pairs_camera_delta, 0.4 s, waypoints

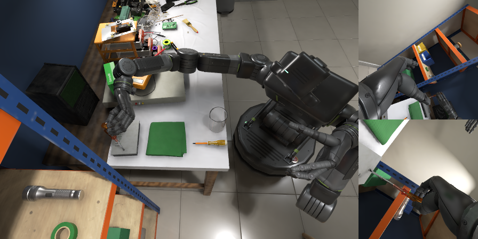R -232 35 676, -61 77 -19, 79 55 -28, 15, tips 16 30 124, 21 60 125, 4 60 125, -12 59 121, -28 57 110. L 285 69 498, -98 -18 13, 21 -89 41, 96, tips 15 12 123, 21 -106 124, 4 -106 125, -13 -107 122, -28 -104 102. Camera 1530, -7 -51 -86

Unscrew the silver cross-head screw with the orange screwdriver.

R: position x=+2 y=+2 z=+0 rotation rx=+1.4 ry=+9.2 rz=+15.3 grip=-15 thumb thumb_x=+3 thumb_y=+43 thumb_z=-22 index index_x=-2 index_y=-30 index_z=-16 middle middle_x=+1 middle_y=-9 middle_z=-4 ring ring_x=+0 ring_y=-4 ring_z=-1 | L: position x=+0 y=-1 z=+0 rotation rx=-0.1 ry=-0.2 rz=-0.1
